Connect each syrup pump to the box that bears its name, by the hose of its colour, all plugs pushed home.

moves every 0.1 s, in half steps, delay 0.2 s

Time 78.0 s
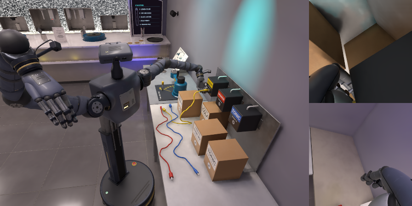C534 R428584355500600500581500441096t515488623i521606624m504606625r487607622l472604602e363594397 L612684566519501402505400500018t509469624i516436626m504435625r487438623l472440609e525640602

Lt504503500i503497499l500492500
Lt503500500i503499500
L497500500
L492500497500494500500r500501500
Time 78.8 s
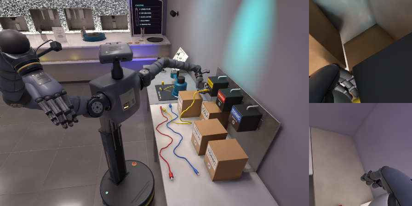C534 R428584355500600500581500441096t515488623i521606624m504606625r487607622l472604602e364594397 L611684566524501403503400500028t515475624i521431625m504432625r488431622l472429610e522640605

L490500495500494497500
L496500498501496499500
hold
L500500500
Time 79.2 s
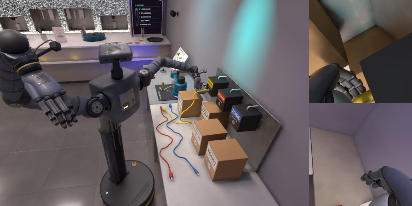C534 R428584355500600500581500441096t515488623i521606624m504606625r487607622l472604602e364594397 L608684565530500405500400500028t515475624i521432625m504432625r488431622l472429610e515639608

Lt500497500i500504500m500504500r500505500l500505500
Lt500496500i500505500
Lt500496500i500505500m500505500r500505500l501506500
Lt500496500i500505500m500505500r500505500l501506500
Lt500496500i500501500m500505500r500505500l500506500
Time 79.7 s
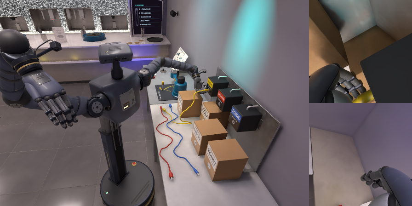C534 R428584355500600500581500441096t515488623i521606624m504606625r487607622l472604602e364594397 L608684565531500405500400500023t515473624i521435625m504435625r488435622l472432610e514638608

Li500500499m500505500r500505500l500506500
Lt500496500i500499499m500505500r500506500l500506500
Lt500496500m500499500r500506500l500506500
Lt499500500m500501500r500502499l500503500
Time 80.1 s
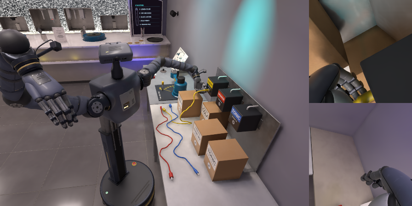C534 R428584355500600500581500441096t515488623i521606624m504606625r487607622l472604602e364594397 L608684565531500405500400500015t515468624i521436626m504440625r488441622l472439610e514638608

Lt500493498i500504500m500503499r500501499l500499499
Lt501485495i500508498m500506498r500501499
Lt502478492i499511497m501507497
Li499510497m501507497r500502500l500501500
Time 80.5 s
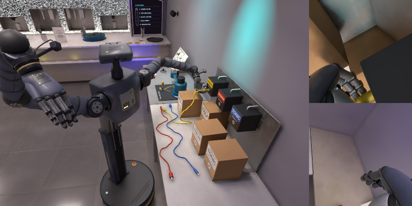C534 R428584355500600500581500441096t515488623i521606624m504606625r487607622l472604602e364594397 L608684565531500405500400500014t515467624i521436625m504441626r488443622l472443610e514638608

hold
hold
Li500510497
hold
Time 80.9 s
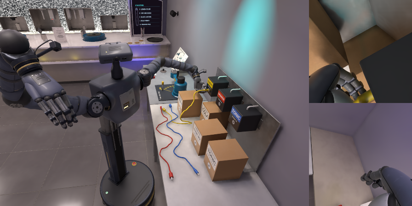C534 R428584355500600500581500441096t515488623i521606624m504606625r487607622l472604602e364594397 L608684565531500405500400500010t515465624i521438625m504442625r487443622l472442609e514638608

L501502501
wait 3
L504500504t504471487i499515495m500510496r500503499
L507500505t504467484i499518493m500511495
L511498506t505466483
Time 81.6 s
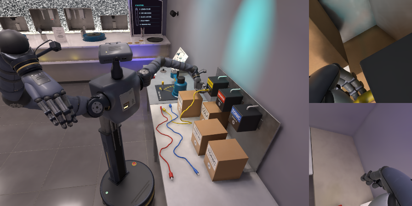C534 R428584355500600500581500441096t515488623i521606624m504606625r487607622l472604602e363594397 L608684565531500405500400500010t515465624i521438625m504442625r487443622l472443609e514639608

L514500509i499518493m501511495l501502500
L516500510
L519500510t505466483
L522502510
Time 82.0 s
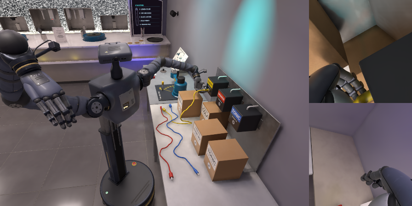C534 R427584355500600500581500441096t515488623i521606624m504606625r487607622l472604602e363594397 L608684565530500405500400500009t514464624i521438625m503443625r487443622l472443609e516639608

L524502509
L520502504
L520500504
L521500506i499520492r501504499
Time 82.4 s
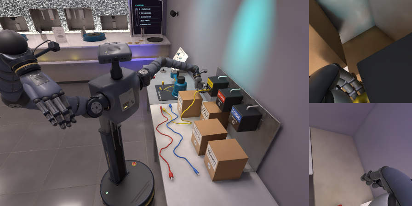C534 R427584355500600500581500441096t515488623i521606624m504606625r487607622l472604602e363594397 L609684565530501404501400500008t513464623i521438625m503442626r487443622l471443610e517639607

hold
L521500508
hold
hold
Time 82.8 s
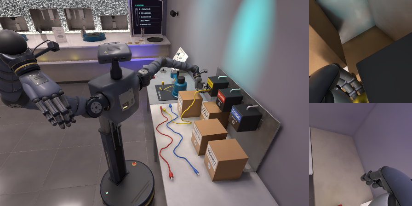C534 R427584355500600500581500442096t515488623i521606624m504606625r487607622l472604602e364594397 L610684565529501404501400499008t513464623i520438625m503442626r487443623l471443610e518639607

hold
L512500505
L505500503500498500500
L501502501m502512494r501507497
L499502501500500500500
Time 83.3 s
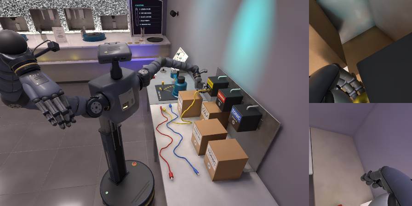C534 R427584355500600500581500441096t515488623i521606624m504606625r487607622l472604602e364594397 L609684565530501405500400499008t514464623i521438625m503442626r487443623l471443610e517639607

L499500501
L499500501
hold
hold
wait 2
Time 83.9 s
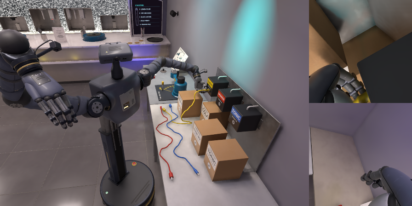C534 R428584355500600500581500441096t515488623i521606624m504606625r487607622l472604602e364594397 L609684565530501404500400499008t515464624i521438625m504442626r488445622l471443609e516639608

L497500503
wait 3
Lt504469486i499517494m500510496r500504498l501500500
Lt502485494i500509497m500502498r500498499l500495500
Lt500502500i500499500m500494500r500492499l501493500
Lt500509501i500495500m500492500r500489499l501489500
Lt500510501i500495500m500491500r500490499l501491500
Lt500509501i500496500m500494500r500494500l500492500
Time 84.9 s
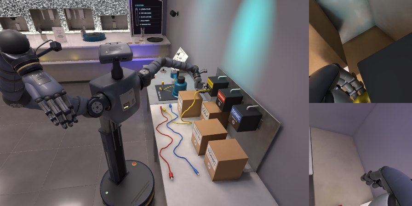C534 R428584355500600500581500441096t515488623i521606624m504606625r487607622l472604602e363594397 L609684565530501404500400499011t515465624i521437626m504441625r488441622l472440609e516639608

Lt500503500i500499500m500498500r500498500l500497500
hold
L498500504t500505500i500494500m500494500r500494500l500494500
L491500514i500494500
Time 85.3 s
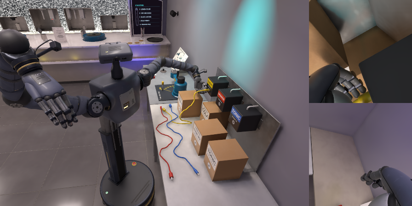C534 R428584355500600500581500442096t515488623i521606624m504606625r487607622l472604602e364594397 L609684566530501405501400499027t515474625i521432626m504432625r488432621l473430609e515639608

L480496523e482506510
L468492531501502501500
L452486524504504502500
L433480509507506502500
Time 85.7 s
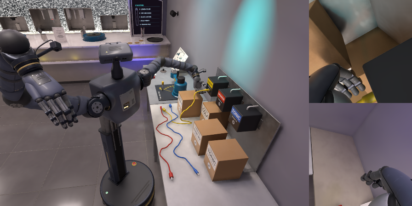C534 R428584355500600500581500442096t515488623i521606624m504606625r487607622l472604602e363594397 L607684568530501405501400499037t515479625i521427625m504427625r488426621l473424610e513639609

L421470487508510501500t500501500
L414462466511512501500
L414458451515514502500
L417458443517518504500
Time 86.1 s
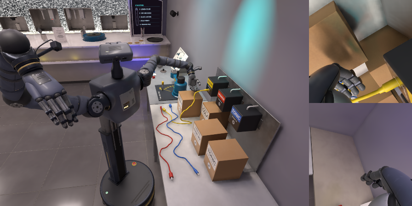C534 R428584355500600500581500441096t515488623i521606624m504606625r487607622l472604602e363594397 L593680570526506403502400495038t515479625i521427625m504426626r488426621l473424609e501636612

L423462437518518503500
L426466432520520501500
L430470423520520501500e479476497
L436476418521522500500
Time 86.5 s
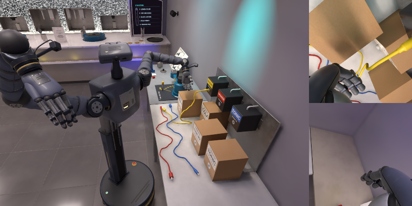C534 R428584355500600500581500441096t515488623i521606624m504606625r487607622l472604602e363594397 L575671558515518403502402482038t515480625i521427625m504426626r488426621l473424609e488628614

L442482413523524499500
L446490406524524497500
L454498402526526496500e559488491
L462506400527526495500e587502487
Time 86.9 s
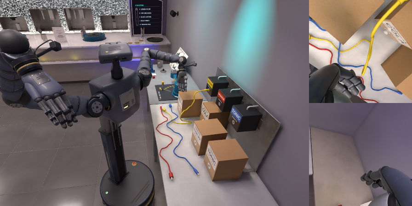C534 R428584355500600500581500441096t515488623i521606624m504606625r487607622l472604602e363594397 L560667540499535406498406465038t515480625i521427625m504426626r488426621l473424609e487622613

L471514398526526493500e615516476
L478524394527526492500e649542457
L488530399526526490500
L494532409522522491500
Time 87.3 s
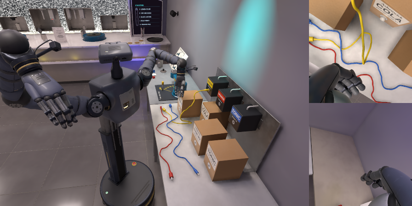C534 R428584355500600500581500441096t515488623i521606624m504606625r487607622l472604602e363594397 L550668519484554417486416448038t515480625i521427625m504426626r488426621l473424609e505622609

L500534415519520491500e640622395
L503540409521522487500e624612369
L503544401524524484500e607588352
L505550397524524484500e583552355
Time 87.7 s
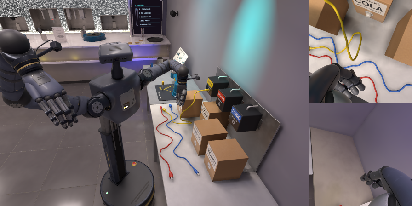C534 R428584355500600500581500441096t515488623i521606624m504606625r487607622l472604602e363594397 L549676500475569432470428438038t515480625i521427625m504426626r488426621l473424609e539644592

L509554399522524483500e562514371
L513558406521524481500e545492382
L514560410519522483500e534484387
L517562413518522481500e524484391
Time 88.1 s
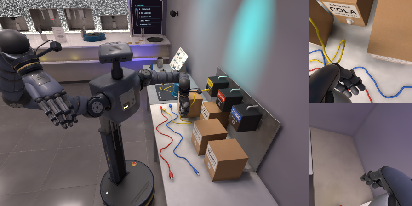C534 R428584355500600500581500441096t515488623i521606624m504606625r487607622l472604602e363594397 L550687479473582450451443434038t515480625i521427625m504426626r488426621l473424609e558656562

L519566413517522480500e515486393
L519568413515520481500e505500397
L519570416514520480500
L520572420514520480500
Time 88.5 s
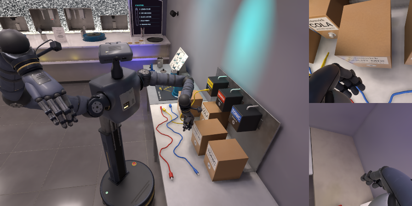C534 R428584355500600500581500441096t515488623i521606624m504606625r487607622l472604602e363594397 L554701460478592466433461436038t515480625i521427625m504426626r488426621l473424609e563653537

L522574422512520481500
L522576425511520479500
L523580429510518481500e471524419
L523584432508518482500e466526423
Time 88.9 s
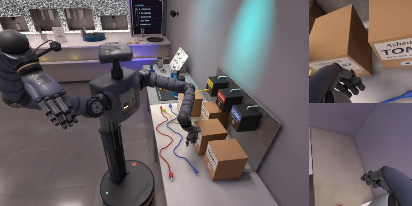C534 R428584355500600500581500441096t515488623i521606624m504606625r487607622l472604602e363594397 L559716442488597479420478444038t515480625i521427625m504426626r488426621l473424609e561657515

L522586438507516481500e460540434
L518578454505512485500e461544449
L513566470502508490500
L509550486500506494500
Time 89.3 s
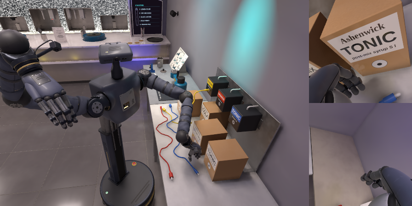C534 R428584355500600500581500441096t515488623i521606624m504606625r487607622l472604602e364594397 L564733427500599487411494454038t515480625i521427625m504426626r488426621l473424609e554664498

L507538496
L503522500
hold
hold
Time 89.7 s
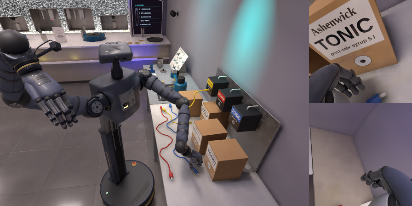C534 R428584355500600500581500441096t515488623i521606624m504606625r487607622l472604602e363594397 L566744422504599489409499458038t515480625i521427625m504426626r488426621l473424609e548670493

L501500501
hold
hold
L503500500
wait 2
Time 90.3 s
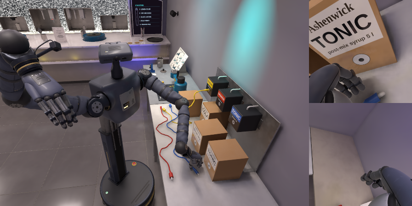C534 R428584355500600500581500441096t515488623i521606624m504606625r487607622l472604602e363594397 L566745422504599489409499458038t515480625i521427625m504426626r488426621l473424609e548670493

hold
L504508496501498499500t500494500i500505500m500505500r500504500l500504500
L509516492501496499500
L508526491500496497500t500494500i500505500m500505500r500504500l500504500
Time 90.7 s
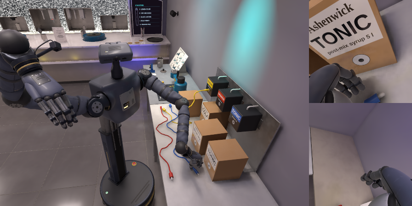C534 R428584355500600500581500441096t515488623i521606624m504606625r487607622l472604602e363594397 L566746422504599489409499458038t515480625i521427625m504426626r488426621l473424609e548670493

L505530493t500496499m500501499r500504500l500504500
L502528496500498500500t501491498i500505499m500503499
L500522500t500497500i500502500m500501500
L500516500t500495499i500503499m500502500
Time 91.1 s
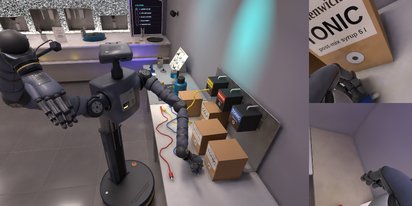C534 R428584355500600500581500441096t515488623i521606624m504606625r487607622l472604602e363594397 L568751420506599489410500456026t515473624i521432625m504432625r488431621l473429609e544673489

L500510500t500505501i500498501m500500501
hold
hold
Lt500497501i500506500m500503502r500504500l500505500
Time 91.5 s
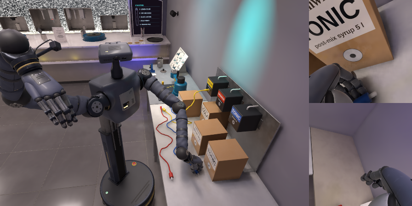C534 R428584355500600500581500441096t515488623i521606624m504606625r487607622l472604602e363594397 L568753420506599490411501455021t515470624i521434625m504434624r488433621l473430609e543675488

Lm500503501
Lt500496500i500507499m500503501l500505500
Lt500494499i500507499m500504500r500504500l500506500
Lt500499500i500502500m500504501r500504500l500506500
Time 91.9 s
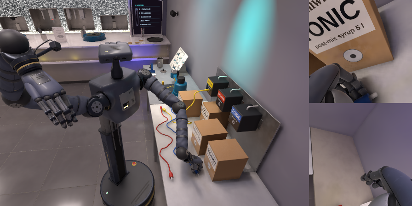C534 R428584355500600500581500442096t515488623i521606624m504606625r487607622l472604602e363594397 L568753420506599490411501455018t515470625i521438626m504436625r488436621l473435610e543675488

Ll500506500
Lt500495499i499504499m500499501r500506500
Lt501486495i499508497m500500499
L497512500t502478492i499511496m500502499
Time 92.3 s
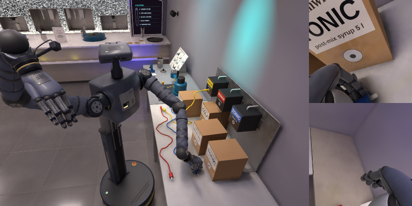C534 R428584355500600500581500441096t515488623i521606624m504606625r487607622l472604602e363594397 L568753420506599490411501455015t515470625i521440626m504439625r488440621l473441610e543675488

Lt502477492i500512496m500504499
Li500513495r500503499
L499506501
hold
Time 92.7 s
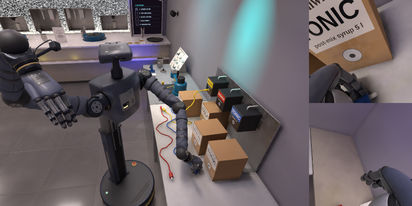C534 R428584355500600500581500441096t515488623i521606624m504606625r487607622l472604602e363594397 L568753420506599490411501455013t515467624i521440626m504439624r487442622l473442610e543675488

L500504500
hold
L499502501
Lr501504499
L500500500
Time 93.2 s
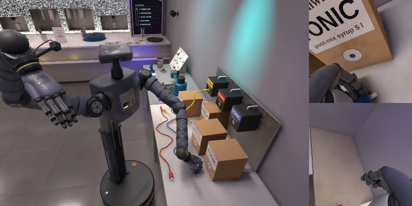C534 R428584355500600500581500441096t515488623i521606624m504606625r487607622l472604602e363594397 L568753420506599490411501455013t515467624i522440626m504439624r487443622l473442610e543675488

hold
hold
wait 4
L500496500496500501500
L499490501493500501500
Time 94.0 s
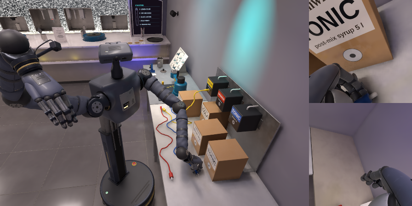C534 R428584355500600500581500441096t515488623i521606624m504606625r487607622l472604602e363594397 L568753420506599490411500455013t516467624i522440626m504439624r488443622l473442610e543675488

L500484503490500504500e522486518
L500478503485500508500t500479493r500505498
L498468504478500511500
L495460507472500517500
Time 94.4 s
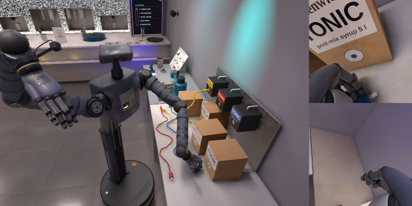C534 R428584355500600500581500441096t515488623i521606624m504606625r487607622l472604602e363594397 L568751420504599485411497455013t516467624i522440626m504439625r488443622l473442610e545673491

L494452511466500522500t502477492m501504499r501503499l500501500
L491444511460500524500
L489440512457502524500e534486593
L488438516457502527500e528486595
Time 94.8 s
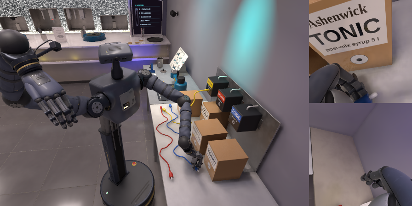C534 R428584355500600500581500441096t515488623i521606624m504606625r487607622l472604602e364594397 L566743421493593465412478458013t516468625i522440625m504440625r487443622l473443610e553671504

L489434518457502527500
L489432521456500526500
L491422526456496526500
L494414532457490524500e500490594
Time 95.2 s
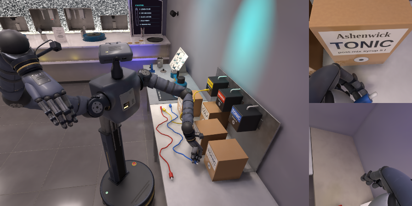C534 R428584355500600500581500441096t515488623i521606624m504606625r487607622l472604602e363594397 L563728423477575438419450470012t516467625i522440626m505439625r488443622l473443610e559668524

L502410538465482521500e499480584
L509410546473474518500e497476575
L521410551483466517500e496472562
L529416554490460516500e497468551
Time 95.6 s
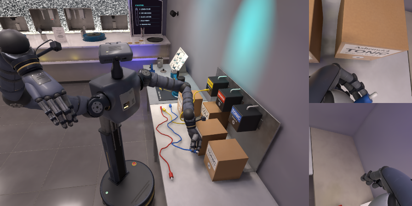C534 R428584355500600500581500441096t515488623i521606624m504606625r487607622l472604602e363594397 L562709429472548417430430483012t516467625i522440625m505439625r488443622l473443610e560666544

L541428555496456520500
L551442554501454523500
L561456553504456526500e496490520
L569470551504460529500e491522511
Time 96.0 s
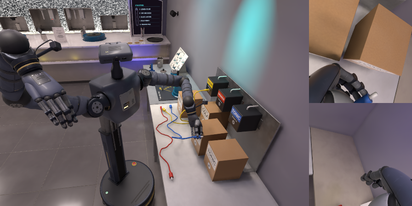C534 R428584355500600500581500441096t515488623i521606624m504606625r487607622l472604602e364594397 L569691440493537408447420472013t516467625i522440625m505439625r488443622l473443610e559660556

L578482549502462533500e490534504
L582492548502464536500e495524497
L577498539499472533500e499510496
L565502528498482525500
